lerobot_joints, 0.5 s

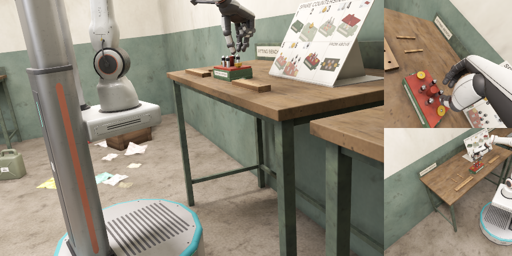R joints 36 -5 116 26 56 -88, 525 -189 982, 5 0 -100, 97 24 5, 32, tips 22 40 177, 33 93 178, 9 94 177, -14 57 93, -30 56 84. Torso joints 400. Base. Camera -375 -1227 1058, 50 82 -28, 83 -55 -11
{"j1.pos": 36.4, "j2.pos": -4.9, "j3.pos": 115.8, "j4.pos": 25.8, "j5.pos": 56.4, "j6.pos": -87.8, "grip.pos": 24, "thumb_x.pos": 21.7, "thumb_y.pos": 39.7, "thumb_z.pos": 176.9, "index_x.pos": 33.4, "index_y.pos": 92.7, "index_z.pos": 177.8, "middle_x.pos": 8.9, "middle_y.pos": 93.7, "middle_z.pos": 177.4, "ring_x.pos": -14.0, "ring_y.pos": 57.5, "ring_z.pos": 93.4, "little_x.pos": -30.1, "little_y.pos": 55.6, "little_z.pos": 84.3, "t1.pos": 400.3, "forward.pos": 0.0, "left.pos": 0.0, "turn_left.pos": 0.0}

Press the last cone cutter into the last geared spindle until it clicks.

{"j1.pos": 38.0, "j2.pos": -11.4, "j3.pos": 114.1, "j4.pos": 19.4, "j5.pos": 65.3, "j6.pos": -85.4, "grip.pos": 30, "thumb_x.pos": 21.7, "thumb_y.pos": 35.4, "thumb_z.pos": 176.7, "index_x.pos": 33.4, "index_y.pos": 97.2, "index_z.pos": 177.8, "middle_x.pos": 8.9, "middle_y.pos": 97.7, "middle_z.pos": 177.4, "ring_x.pos": -14.1, "ring_y.pos": 57.7, "ring_z.pos": 93.0, "little_x.pos": -30.3, "little_y.pos": 55.6, "little_z.pos": 83.4, "t1.pos": 400.2, "forward.pos": 0.0, "left.pos": 0.0, "turn_left.pos": 0.0}
